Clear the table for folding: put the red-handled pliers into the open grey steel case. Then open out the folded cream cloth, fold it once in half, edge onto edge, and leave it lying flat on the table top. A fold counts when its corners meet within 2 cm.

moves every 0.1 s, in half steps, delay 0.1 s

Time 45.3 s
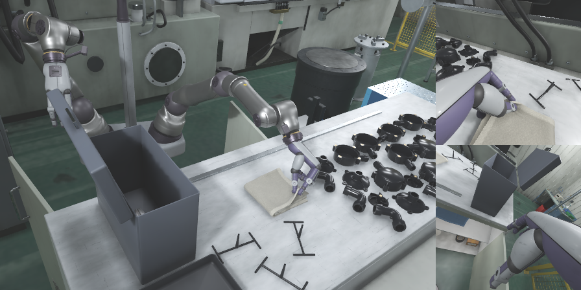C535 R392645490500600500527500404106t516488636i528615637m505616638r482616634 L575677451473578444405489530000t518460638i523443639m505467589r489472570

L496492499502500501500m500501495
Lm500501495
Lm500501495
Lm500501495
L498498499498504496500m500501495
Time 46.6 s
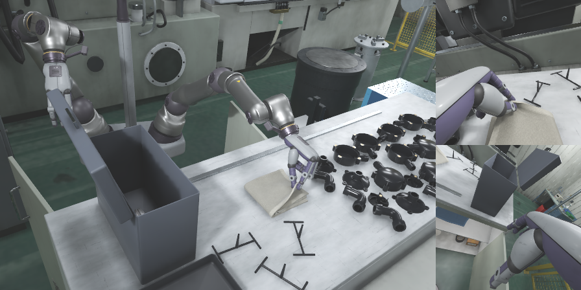C535 R392645490500600500527500404106t516488636i528615637m506616638r482616634 L572668447494589455423524559000t518459638i523443639m505468581r489472570

L485472483508530458500
L478470483504526465500
L465466480500520477500
L453466473495514491500
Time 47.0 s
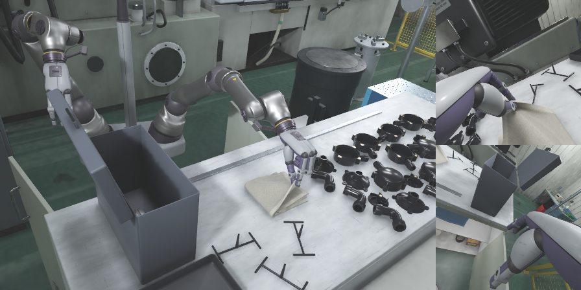C535 R392645490500600500527500404106t516488636i528615637m506616638r482616634 L569662444511591459446540574000t518459638i523443639m505468581r489472570

L439466467490508503500
L430474465493506509500
L425484466494506511500
L426500465497504513500
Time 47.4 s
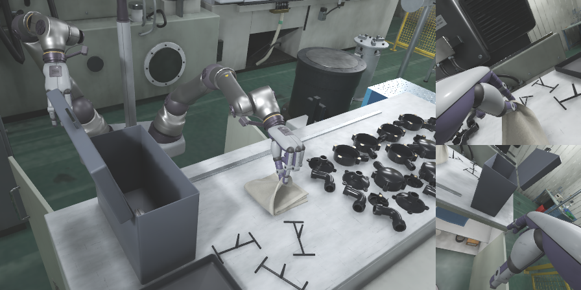C535 R392645490500600500527500404106t516488636i528615637m506616638r482616634 L557656438508589454450543575000t518459638i523443639m506468581r489472570

L425514466499506514500
L426528467503506515500
L433538472506506515500
L437552476509506515500
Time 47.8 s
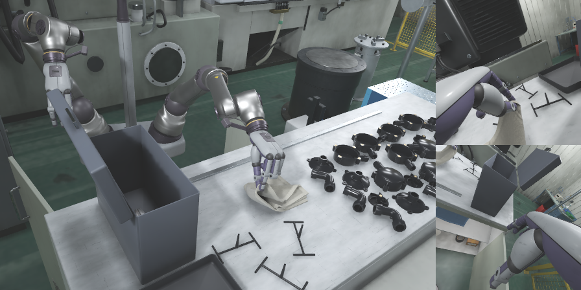C535 R392645490500600500527500404106t516488636i528615637m506616638r482616634 L540658430497589454449538577000t518459638i523443639m505468581r489472570

L442558483509506515500
L449562490512506514500
L456562498513506513500
L459554511511506509500
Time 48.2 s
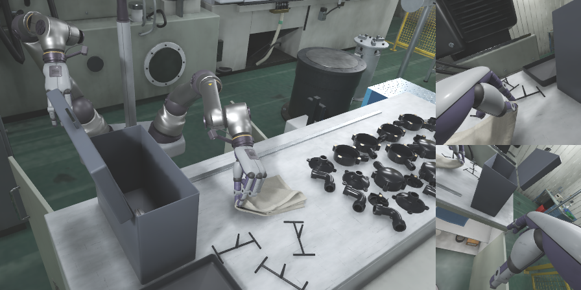C535 R392645490500600500527500404106t516488636i528615637m506616638r482616634 L525673427484591462449525582000t518459638i523443639m506468581r489472570

L463540527508504506500
L465522544505502504500
L469510555
L467506561502502501500
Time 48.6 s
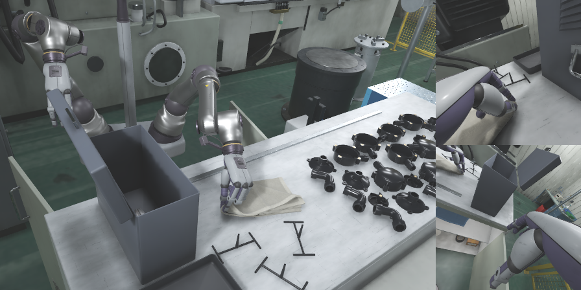C535 R392645490500600500527500404106t516488636i528615637m506616638r482616634 L517680434480592467450519585000t518459638i523443639m506468581r489472570

L467506561
L466506562
L466508562
L464508561502502504500
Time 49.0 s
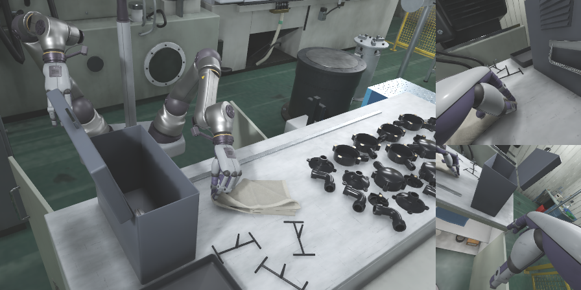C535 R392645490500600500527500404106t516488636i528615637m506616638r482616634 L511681447480592467450519585000t518459638i523443639m506468581r489472570

L466508560
L473506547
L482506532502500501500
L489506520
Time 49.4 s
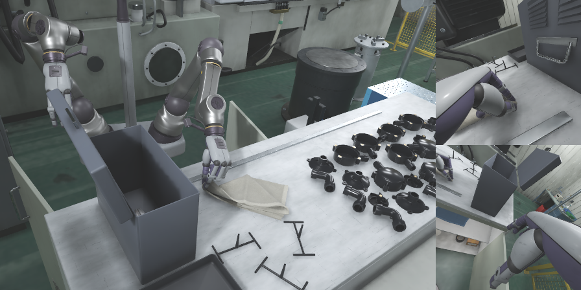C535 R392645490500600500527500404106t516488636i528615637m506616638r482616634 L505682458479592468450518585000t518459638i523443639m505468581r489472570

hold
hold
L500500500
hold
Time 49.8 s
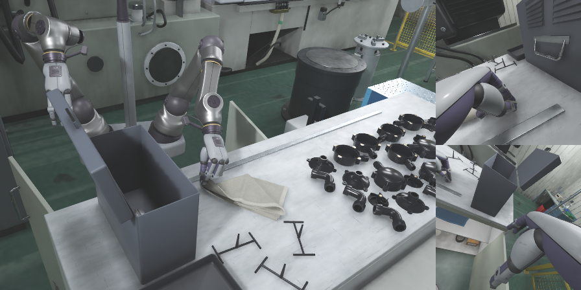C535 R392645490500600500527500404106t516488636i528615637m506616638r482616634 L504682460479592468450518585000t518459638i523443639m506468581r489472570

hold
Rm500499500
Rm500486501r501492501
Rm500452492r503464500
Rm500438480r506435483
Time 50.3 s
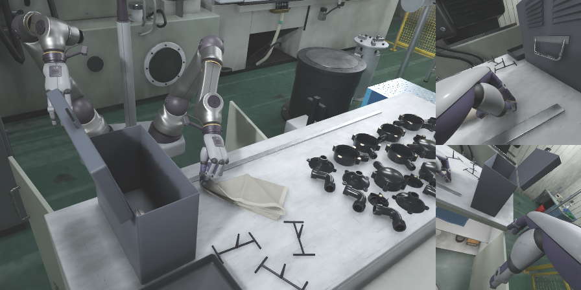C535 R392645490500600500527500404102t516488636i528615637m506598638r483604635 L504682460479592468450518585000t518459638i523443639m505468581r489472570

Rm500441464r505431465
Rm500467471r503452457
Rr501480475
Rm500494491r500494490
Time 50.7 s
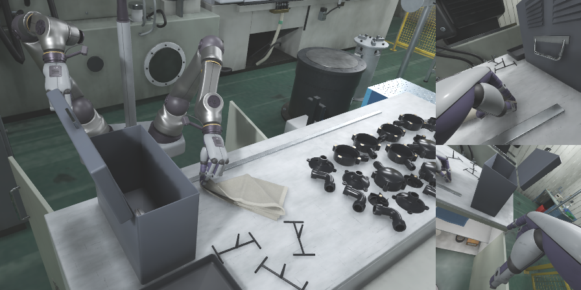C535 R392645490500600500527500404073t517488636i528615637m505540604r489534595 L504682460479592468450518585000t518459638i523443639m506468581r489472570

Rr500497493
Rt500505501i499494501 Lt499485495i499513495m500500499r500500502
Rt500511501i499489501 Lt499498498i500499499m500500505r500500508
Rt500512501i499487501 Lt498513499i501483500m500499506r500498515
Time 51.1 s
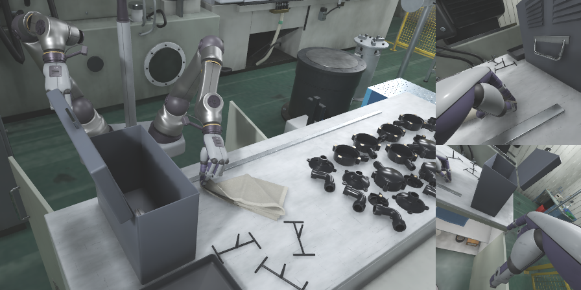C535 R392645490500600500527500404067t517490636i528611638m505537599r489531589 L504682460479592468450518585000t518459638i523443639m506468582r489472571

Rt500512500i499489500 Lt499516500i502478500m500497511r500497515
Rt500511500i499490500 Lt498520500i502479499m500498508
Rt500512500i499490500 Lt500510499i501490499m500497510
Rt500512500i499490500 Lt500504499m500498507
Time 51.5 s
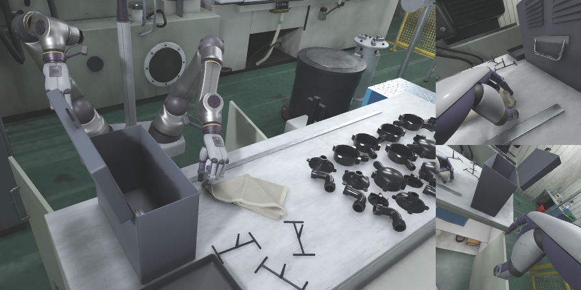C535 R392645490500600500527500404042t517508637i526595639m506537599r489531589 L504682460479592468450518585019t516477637i525420638m506465593r489469587

Rt500511500i499490500 Lr500500501
Rt500502500i500498500m500500499r500500499 Li500501500
Rt500511499i499489499m500498496r500499496
Rt500501500i500497500m500500499r500500499
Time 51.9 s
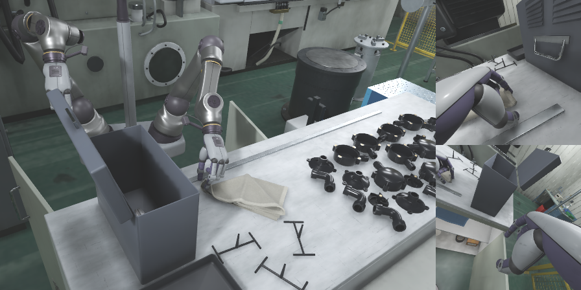C535 R392645490500600500527500404030t517516637i526588639m506537599r489531588 L504682460479592468450518585020t517478637i525420638m505464598r489469588

Rt500499500m500500501r500500501
Rt500498500i500502500
hold
R513502500t500501500 L501494498
